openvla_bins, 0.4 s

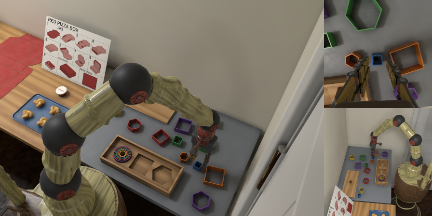R 162 219 1333, -2 64 77, 83 45 -34, 41. Base. Camera 1253, 0 -63 -78

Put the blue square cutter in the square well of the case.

129 130 131 129 127 127 78 128 128 128
